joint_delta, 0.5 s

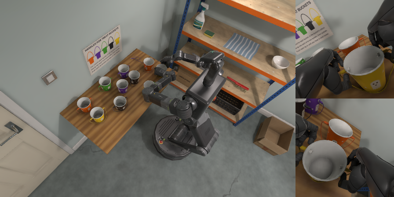R joints 28 49 -29 114 40 -73 40, 476 -252 870, 0 13 -99, 100 2 0, 11, tips 17 28 106, 17 66 107, 7 43 72, -10 40 62, -21 39 56. L joints 67 2 -97 96 4 -88 107, 472 -133 874, 38 -18 -91, -92 -8 -38, 12, tips 18 -28 107, 17 -66 108, 7 -44 71, -10 -41 61, -21 -40 57. Torso joints 301. Base. Camera -73 806 2143, 29 -43 -85, -77 -64 7

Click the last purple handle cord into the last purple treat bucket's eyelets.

R511506506507514486499499t500501500i500500500m500501502r500500503l500500503 L504504506510505495495499t500500500i500500500m500501503r500501504l500500503 B500500500
